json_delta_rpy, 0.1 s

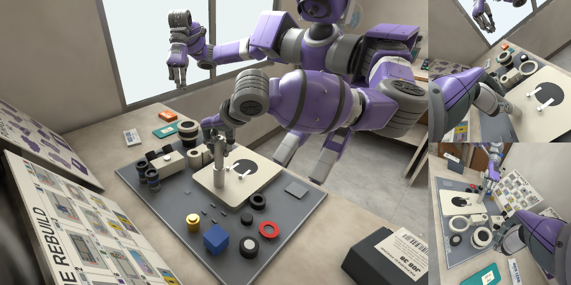R 445 -310 219, 0 0 -100, 76 65 0, 4, tips 15 37 125, 24 56 125, 6 57 125, -10 40 66. L 568 0 149, 0 0 -100, 5 100 0, 16, tips 21 -31 124, 23 -61 125, 7 -63 126, -10 -43 56. Base. Camera 932 361 514, -58 -60 -55, -72 70 -1

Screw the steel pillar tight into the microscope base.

{"right": {"grip": 0.05}, "left": {"rotation": {"roll": -0.4, "pitch": 0.0, "yaw": -4.3}, "grip": 0.03, "middle": {"middle_x": -0.7, "middle_y": -1.8, "middle_z": 0.7}}}
